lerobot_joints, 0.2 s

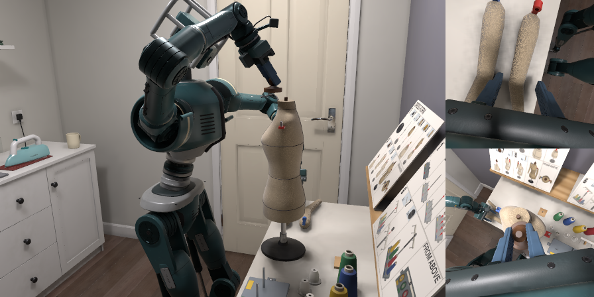R joints 138 46 -84 116 -62 81 37, 350 -86 1348, 44 37 -82, 66 -75 1, 22. L joints 74 67 -109 117 -98 48 -39, 347 226 861, 1 -34 -94, -100 -5 1, 58. Torso joints 464. Base. Camera 607 -1141 1437, -36 90 -26, 93 36 -2
{"right_j1.pos": 138.0, "right_j2.pos": 46.0, "right_j3.pos": -84.0, "right_j4.pos": 116.4, "right_j5.pos": -61.9, "right_j6.pos": 80.6, "right_j7.pos": 37.4, "right_grip.pos": 20, "left_j1.pos": 74.1, "left_j2.pos": 67.2, "left_j3.pos": -108.6, "left_j4.pos": 117.0, "left_j5.pos": -98.1, "left_j6.pos": 47.8, "left_j7.pos": -39.3, "left_grip.pos": 52, "t1.pos": 464.1, "forward.pos": 0.0, "left.pos": 0.0, "turn_left.pos": 0.0}

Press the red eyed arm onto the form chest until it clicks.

{"right_j1.pos": 136.5, "right_j2.pos": 43.4, "right_j3.pos": -84.9, "right_j4.pos": 114.4, "right_j5.pos": -63.7, "right_j6.pos": 79.1, "right_j7.pos": 37.6, "right_grip.pos": 11, "left_j1.pos": 70.7, "left_j2.pos": 63.3, "left_j3.pos": -109.3, "left_j4.pos": 113.6, "left_j5.pos": -101.4, "left_j6.pos": 44.6, "left_j7.pos": -37.2, "left_grip.pos": 52, "t1.pos": 464.2, "forward.pos": 0.0, "left.pos": 0.0, "turn_left.pos": 0.0}
